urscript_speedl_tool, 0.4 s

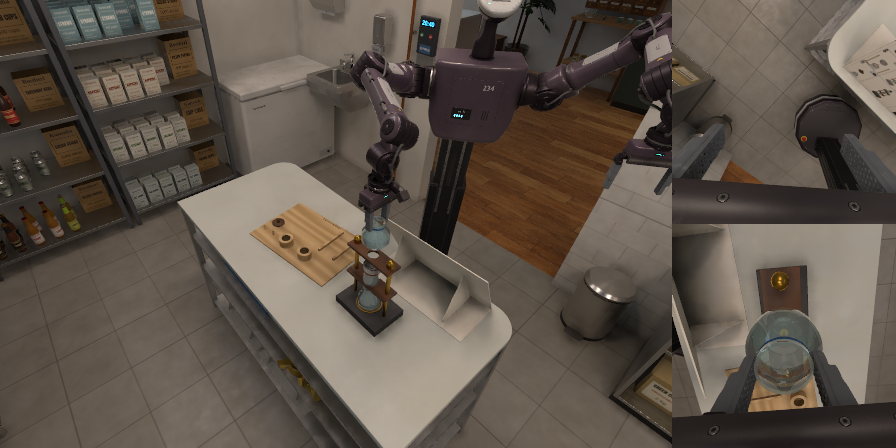R 116 688 820, 0 100 0, -76 0 -65, 51. L 769 553 803, 0 100 0, -97 0 23, 110. Base. Camera 1087, 0 65 76, 100 0 0

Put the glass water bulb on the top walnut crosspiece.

speedl(in_tool([-0.001, 0.000, 0.010, 0.00, 0.00, 0.00]), a=5) # right
rq_move(161) # right
speedl(in_tool([0.000, 0.001, 0.000, 0.00, 0.00, 0.00]), a=5) # left
rq_move(0) # left
set_base([0.000, 0.000, 0.000])
